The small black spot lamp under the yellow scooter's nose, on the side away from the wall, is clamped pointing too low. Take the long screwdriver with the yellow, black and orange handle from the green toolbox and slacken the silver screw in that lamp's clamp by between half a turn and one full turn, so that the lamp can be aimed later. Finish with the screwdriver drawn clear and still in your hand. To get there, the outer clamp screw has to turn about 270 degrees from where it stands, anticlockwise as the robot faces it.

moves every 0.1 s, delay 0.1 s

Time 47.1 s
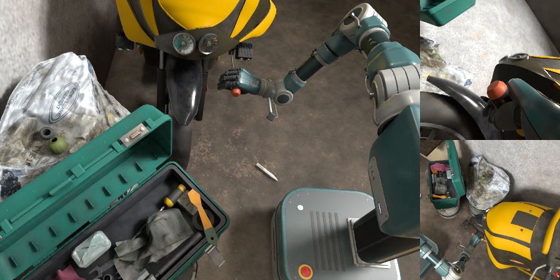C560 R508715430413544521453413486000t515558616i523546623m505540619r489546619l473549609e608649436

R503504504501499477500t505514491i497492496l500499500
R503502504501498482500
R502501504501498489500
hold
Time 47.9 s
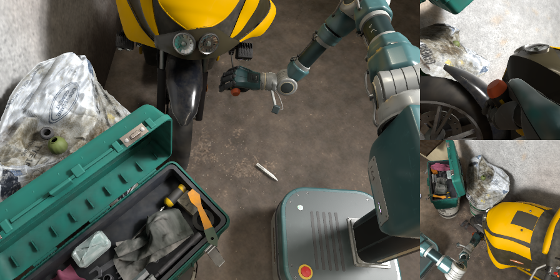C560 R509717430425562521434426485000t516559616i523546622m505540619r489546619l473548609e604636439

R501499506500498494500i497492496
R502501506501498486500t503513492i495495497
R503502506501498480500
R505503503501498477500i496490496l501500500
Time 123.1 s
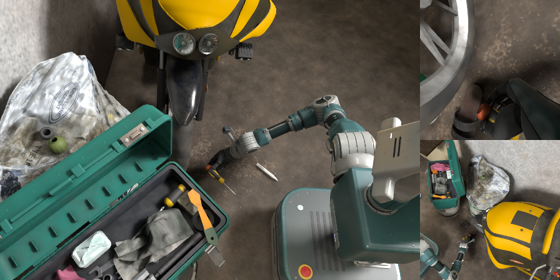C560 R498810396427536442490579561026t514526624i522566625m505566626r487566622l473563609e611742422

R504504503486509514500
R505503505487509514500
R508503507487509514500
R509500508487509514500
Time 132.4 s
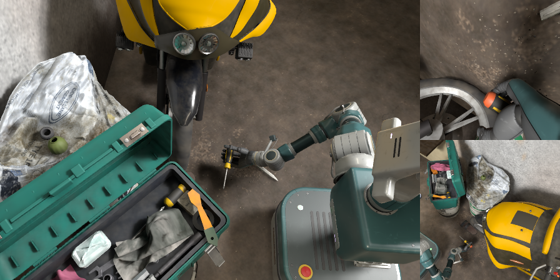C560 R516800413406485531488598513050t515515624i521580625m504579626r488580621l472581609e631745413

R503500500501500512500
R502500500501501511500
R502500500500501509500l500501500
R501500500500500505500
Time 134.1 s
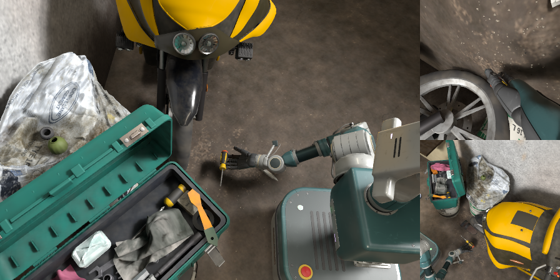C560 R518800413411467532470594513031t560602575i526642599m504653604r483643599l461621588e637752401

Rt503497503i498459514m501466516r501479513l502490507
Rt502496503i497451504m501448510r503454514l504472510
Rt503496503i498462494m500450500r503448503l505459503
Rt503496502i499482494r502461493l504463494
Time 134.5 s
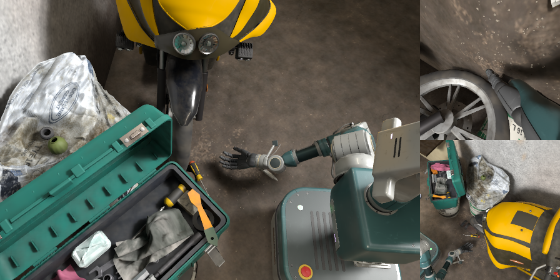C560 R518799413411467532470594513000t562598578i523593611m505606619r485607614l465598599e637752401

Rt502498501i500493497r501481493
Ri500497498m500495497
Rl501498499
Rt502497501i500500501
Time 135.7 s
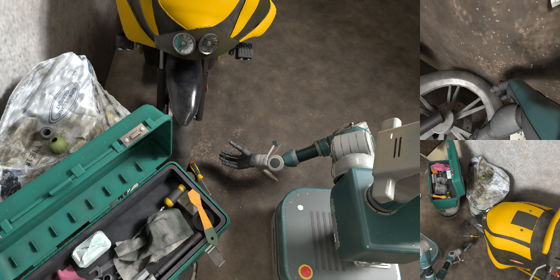C560 R518800413411467532470594513096t521492625i521606624m504606625r488604621l471604602e637752401

hold
R498501498508496499500t497507501i500490501m500494500r500493500l500496502
R496504494521489497500t499513501i500484501m500488500r500488500l500492504e492498507
R494507490531483495500t500514501i500485501m500488500r500488500l500493504e488496513
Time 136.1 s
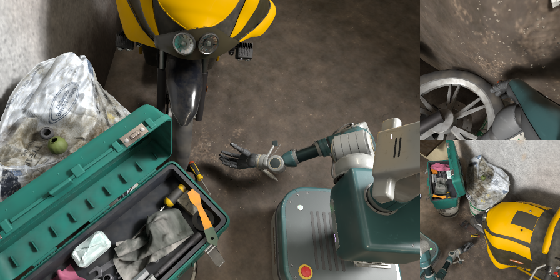C560 R517800413410466526470594518094t515491624i521599625m504602625r488602622l472602604e636752402

R494508487535481494500i500487500m500488500r500488500e486495515
R494507486536481495500i500487500m500488500r500488500l500494503
R494507485536481495500t500503498i500488500m500488500r500488500l501492503
R493507485535480495500t500509499i500488500m500488500r500488500l501491502
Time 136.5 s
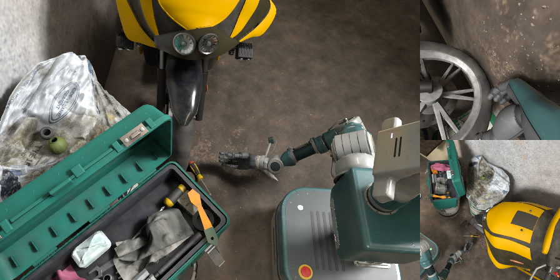C560 R515803407406468491467581549067t515504625i521582625m504588625r488587622l472595607e632750406

R493507484535480495500t500512500i500490500m500488500r500488500l500489501
R493507485536480496500t500512500i500495500m500488500r500489500l500488500
R493507484535480496500t500511500i500497500m500495500r500495500l500489500
R492507484535480496500t500510500m500496500r500496500l500490500
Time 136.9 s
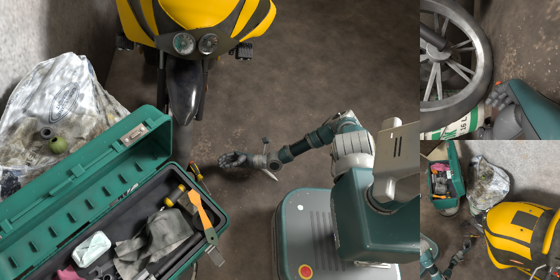C560 R512807398414491449452548573038t515517624i521569625m504571625r488571622l473578609e625747413

R492507484535480497500t500502500i500496500r500498500l500494500
R493508483535480497500t501512497i499491498m500494499
R493507484535480497500t500503500i500501500m500499500
R493508482534480497500t500507499i500499500m500498500
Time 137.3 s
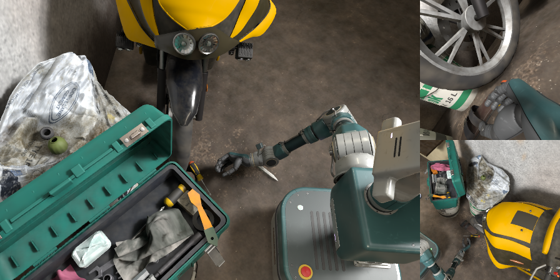C560 R510812391432524431432514572022t516528623i521563624m504566625r488568622l473571609e620746417

R492508482534479498500t499497501i500505501m500502500
R492508482534479498500
R492507483534479498500
R493507482534479497500
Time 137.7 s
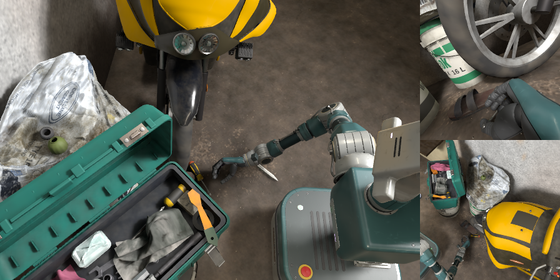C560 R508816385450555432416489553025t515527624i521567625m504567625r488568622l473571609e616745418

R493506483534478496500
R491504484533477495500
R489504486532476494500
R487504489531474493500
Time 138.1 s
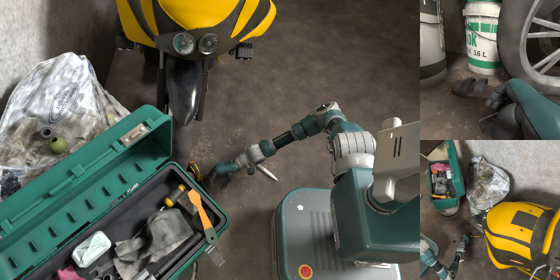C560 R505820378474587457403477511027t515526624i521568625m504568625r488568622l473571609e607744421

R486504493529472493500
R485504501526471495500e445473516
R485504507521471496500e450475510
R487503508515475498500e459478506
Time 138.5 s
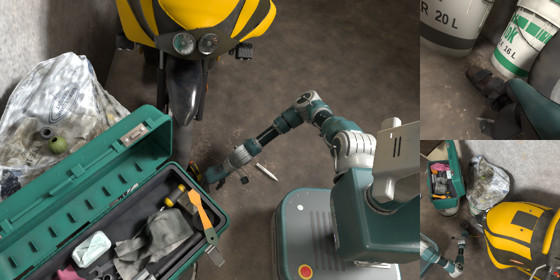C560 R501823377491598485405487471027t515526624i521568625m504568625r488568622l473571609e590737426

R491500506508486499500
R498500502503495500500
hold
hold
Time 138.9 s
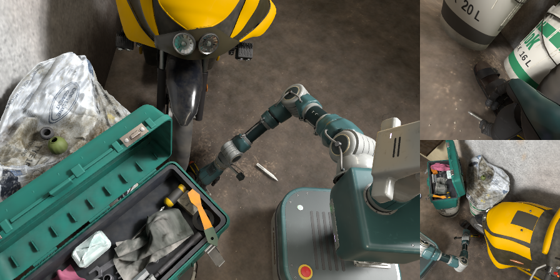C560 R498824381496600497414495449027t515526624i521568625m504568625r488568622l473571609e580731428

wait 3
R500499499
hold
R500499499
hold
hold
R498506500
R496512501
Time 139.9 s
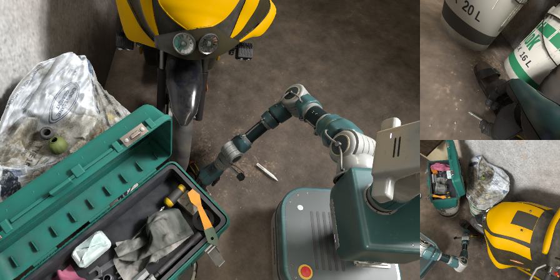C560 R498824380495600497414494449027t515526624i521568625m504568625r488568622l473571609e579731427

R496518501
R496520500
R498520500
R499517500
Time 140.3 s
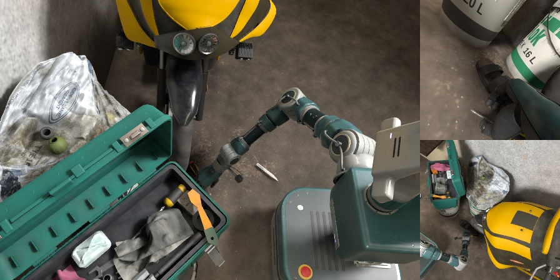C560 R496830381496600497414495449027t515526624i521568625m504568625r488568622l473571609e577734425

R500512501501500500500
R501509499
hold
hold
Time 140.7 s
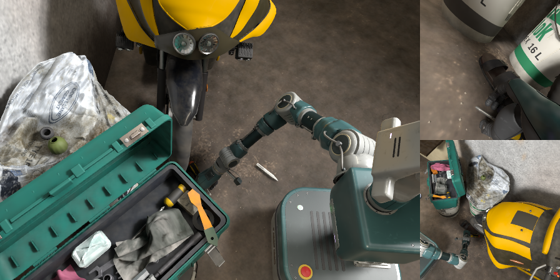C560 R496836381496600498414495449027t515526624i521568625m504568625r488568622l473571609e574737423

R500499500
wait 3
Rt500502500i500497500m500498500r500497500l500497500
Rt500504500i500495500m500496500r500495500l500495500
Ri500495500r500495500l500495500
Rt500503500i500495500m500496500r500495500l500495500
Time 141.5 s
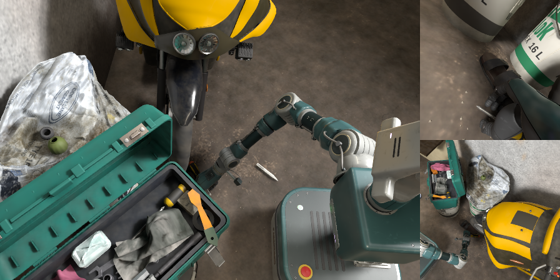C560 R496837381496600498414495449023t515527624i521565625m504566625r488565622l472568609e575737422

Rt500503500i500495500m500496500r500495500l500495500
Ri500495500m500496500r500495500l500495500
Rt500503500i500495500m500496500r500495500l500494500
Rt500503500i500495500m500496500r500495500l500494500
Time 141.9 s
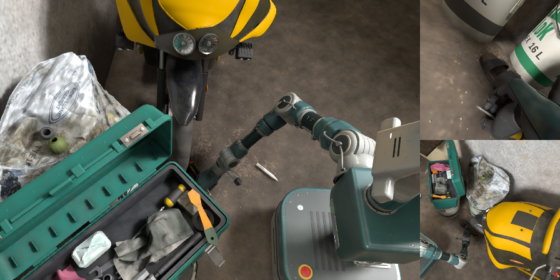C560 R496837381496600498414495449013t515531624i521558626m504560625r488558622l472561609e575737422

Rt500503501i500494500m500496501r500495500l500494500
Rt500504500i500494499m500496500r500495500l500495500
Rt500505500i500496500m500495500
Rt500501500m500494500r500499500
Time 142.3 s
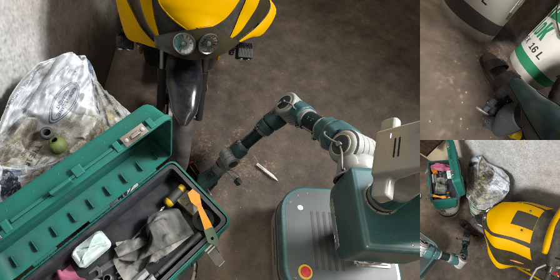C560 R496837381496600498414495449004t515535625i521552625m504555625r487553622l472553610e575737422

Rt501514495i500493497m500498498r500497499l501497500
Rt503526489i499486493m501496497r501495498
Rt504535482i498482490m501494495r501494497
Rt504532484r501494497
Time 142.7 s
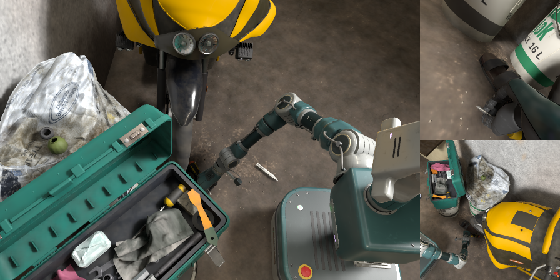C560 R496837381496600498414495449000t515542623i521549625m504551623r488551622l473551610e574737422

Rt504527486m500495498l501497499
Ri497482491l501496498
hold
Ri497481491l501498499
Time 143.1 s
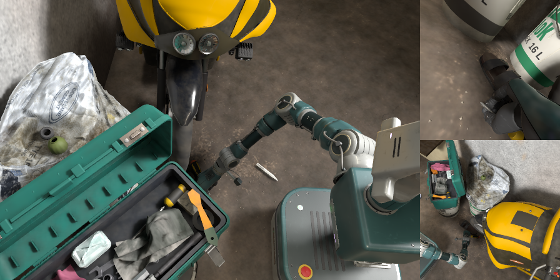C560 R496837381495600498414495449000t515544622i522550625m504549623r488549621l473548609e575737422

R502499499500502499500i497480491m500495498
R505499500500505498500i497479490
R508499501501509497500l501499500
R509499503502514496500t505527486i497478489
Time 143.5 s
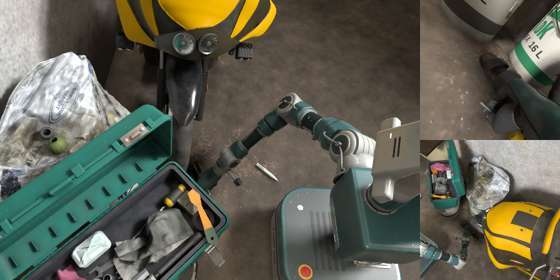C560 R497837381497600498413496451000t515544622i521551626m504548623r488549621l472548608e576738422

R508499504503517494500
R507499505503519494500
R506499505502519494500
R506500505501520494500
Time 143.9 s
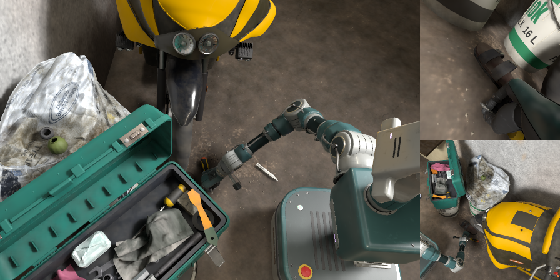C560 R501836383505600502403505474000t515543622i522550625m504548623r488549621l472548609e586746419

R504499505501520495500
R503500505501520496500r500498499
R502500505500519496500m501496498e503509492
R501500506500519497500e502508493
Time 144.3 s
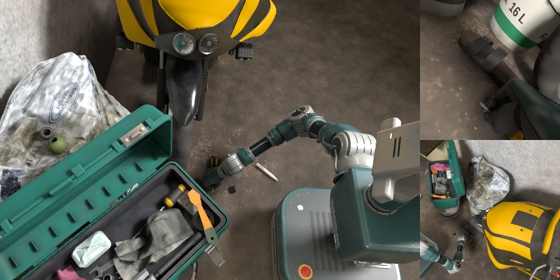C560 R503836384511599500401511498000t515543622i522550625m504548623r488549621l472548609e589750416

R501499506500520498500t505530484
R501499505500520499500
R500499505500520500500m500495497
R500500506500519500500
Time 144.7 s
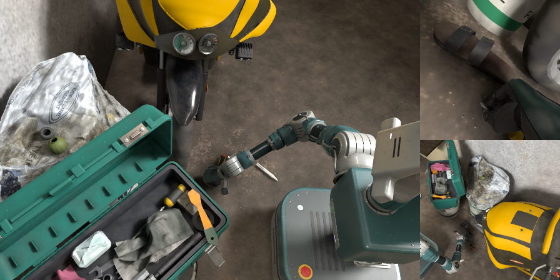C560 R503836387514599496405514529000t515544622i522550625m505548623r487549621l472548609e591754412

R500500506501519501500
R499499505501519501500
R499500505502520502500
R499500505502520503500i496478489
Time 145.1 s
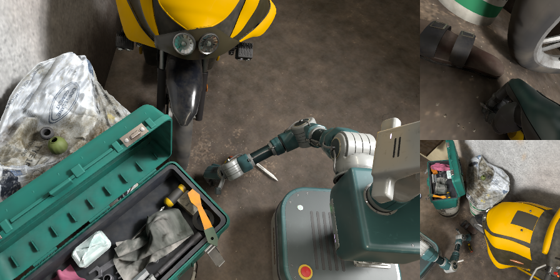C560 R503836389511599493416513553000t515544622i522550625m504547623r487549621l472548609e592759407

R499500505503519503500
R499499505503517502500
R499500503502514502500r501498500e497506490
R499500503502511502500
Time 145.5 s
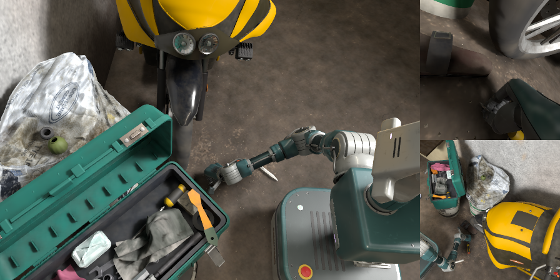C560 R502836391506600495432508573000t515543622i522550626m504547623r487549621l472548609e592763401

R499500502502507501500
hold
hold
hold
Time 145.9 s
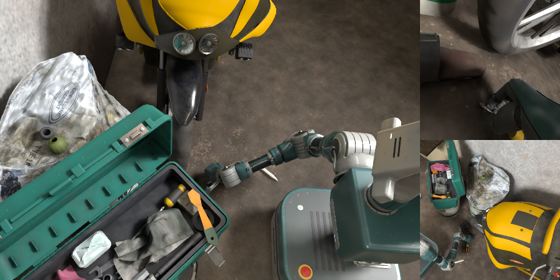C560 R501837392504600496438506578000t515543622i522550626m504547623r488549622l472548609e591763400

hold
hold
Ri496477488r500498499l502499500
R500500501
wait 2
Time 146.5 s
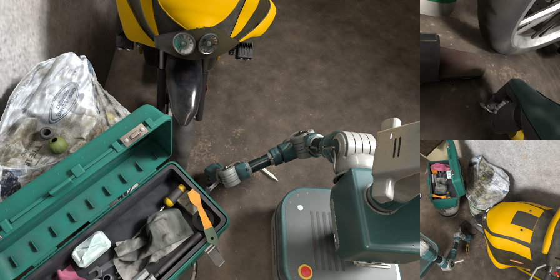C560 R501837392504600496438506578000t515543622i522550626m504547623r488549622l473548609e591763400

hold
Rt502516493i498488495m500498499r500499500l500499500
Rt499500500i500499500m500499500r501500500l500501500
Rt500499500i500501500m500501500r500501500
Rt500499500i500501500m500502500r500502500l500503500
R500499500t500499499i500505501m500503500r500503500
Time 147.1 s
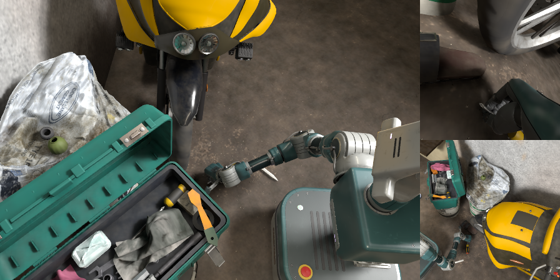C560 R501837392504600496438506578000t515540623i522551626m504548623r488550622l473549609e591763400

Rt500500499i500505500m500503500r500503500l500503500
Rt500492500i501514499m500511501r500511500l499511500
Rt500483501i501521497m500516502r500515500l501515500
Rt500479501i499519499m500520502r500517500l500521500
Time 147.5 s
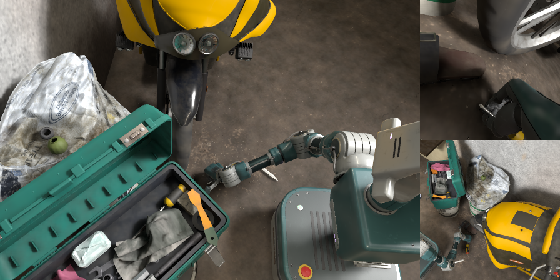C560 R501837392504600496438506578008t515534623i522558626m504557624r488558622l472557609e591763400

Rt500481501i499517500m500515501r500517500l499518500
Rt500490500m500513500r500513500l500513500
Rt500497500l500508500
hold
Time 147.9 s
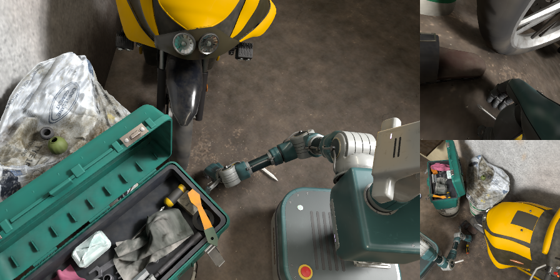C560 R501837392504600496438506578047t515514624i521578625m504575625r488577622l472578610e591763400

hold
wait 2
R500497500
R500493500
R500487500
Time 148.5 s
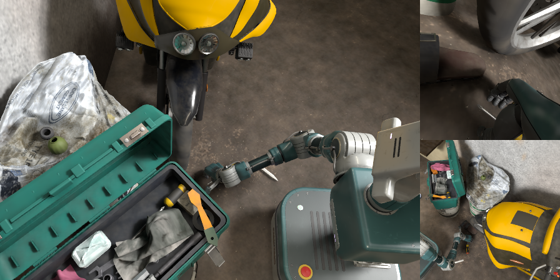C560 R501836392504600496438506578050t515515624i521579625m504579625r488579622l472581610e591763400

R501480500
R502476501501493502500
R504476505503482506500
R505479508504472509500
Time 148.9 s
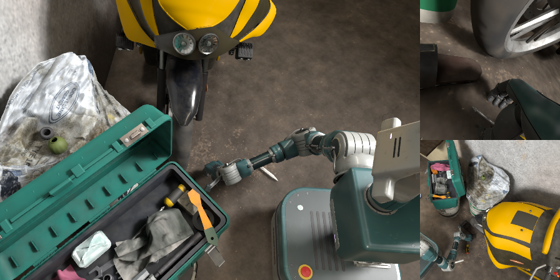C560 R502829392503600496436505576050t515515624i521579625m504579625r488579622l472581610e593762403

R506481508505468510500
R505483507506468510500e519465535
R504485506507469510500e515465531
R503489506508469511500e513469524
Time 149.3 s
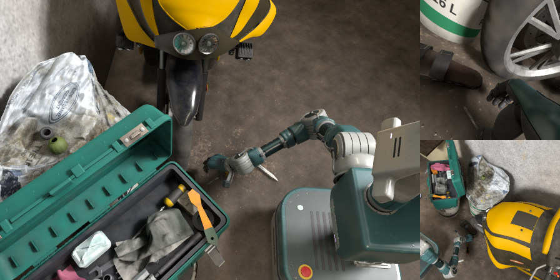C560 R503822395491600502411491544050t515515624i521579625m504579625r488579622l472581610e602750417

R503493505509470512500e513477517
R504496504509470512500e515484510
R505497504509470512500e518492503
R507497504510470512500e521500496
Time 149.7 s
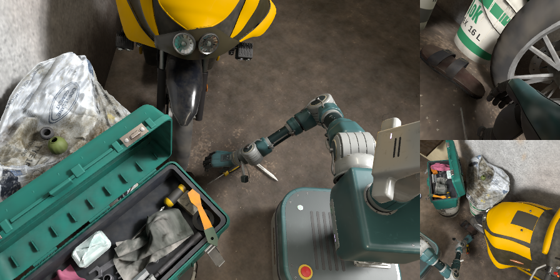C560 R504819397474596506404474502050t515515624i521579625m504579625r488580622l472581610e607740424

R509499504511471512500
R511500504511471511500
R512500505512471510500
R512500505512471510500
